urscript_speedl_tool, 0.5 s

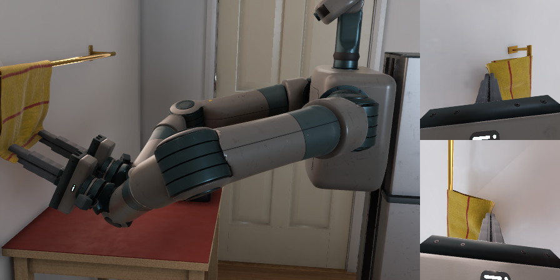R -400 270 1131, -90 -42 10, -42 91 4, 2. L -410 271 980, -90 -42 10, 42 -91 -5, 2. Base. Camera 539, 1 23 97, 100 -3 0

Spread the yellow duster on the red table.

speedl(in_tool([0.000, 0.001, -0.001, 0.00, 0.00, 0.00]), a=5) # right
rq_move(254) # right
speedl(in_tool([0.001, 0.000, -0.003, 0.00, 0.00, 0.00]), a=5) # left
rq_move(247) # left
set_base([0.000, 0.000, 0.000])
